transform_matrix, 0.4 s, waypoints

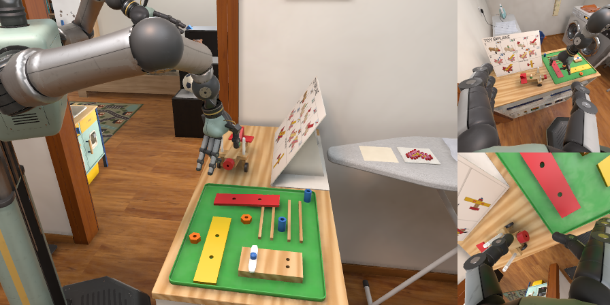R 574 -149 140, 27 7 -96, -83 -49 -27, 64, tips 0 -44 142, 23 100 132, 0 38 140, -23 102 129. L 468 184 447, 63 -61 -48, -72 -69 -6, 126, tips 0 76 145, 23 -74 147, 0 -74 147, -23 -74 147. Base. Camera 289 -1082 659, 26 84 -47, 95 -30 -1
right matrix: 0.490 -0.829 0.270 0.574 -0.868 -0.491 0.068 -0.149 0.076 -0.267 -0.961 0.140; gripper: 0.064; thumb: 0.000 -0.044 0.142; index: 0.023 0.100 0.132; middle: 0.000 0.038 0.140; ring: -0.023 0.102 0.129
left matrix: 0.297 -0.717 0.631 0.468 -0.379 -0.695 -0.611 0.184 0.876 -0.057 -0.478 0.447; gripper: 0.126; thumb: 0.000 0.076 0.145; index: 0.023 -0.074 0.147; middle: 0.000 -0.074 0.147; ring: -0.023 -0.074 0.147
base: 0.000 0.000 0.000

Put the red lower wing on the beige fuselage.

right matrix: 0.771 -0.627 0.113 0.570 -0.629 -0.777 -0.014 -0.214 0.096 -0.060 -0.994 0.092; gripper: 0.055; thumb: 0.000 -0.036 0.139; index: 0.023 0.102 0.130; middle: 0.000 0.032 0.139; ring: -0.023 0.101 0.131
left matrix: 0.297 -0.717 0.631 0.468 -0.380 -0.695 -0.611 0.184 0.876 -0.058 -0.478 0.447
